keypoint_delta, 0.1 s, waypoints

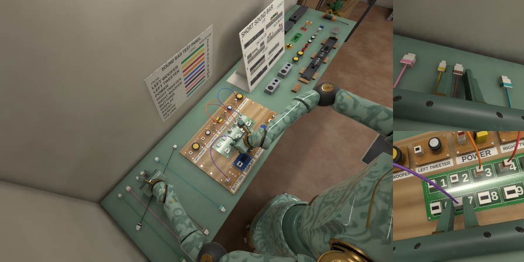R 138 818 383, -40 85 33, 64 0 77, 17. L -311 852 237, -66 54 53, 62 0 78, 23. Base. Camera 869, -6 87 49, 100 6 0

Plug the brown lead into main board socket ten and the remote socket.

R500501501512502510491502485 L495500504502502499502501499 B500500500
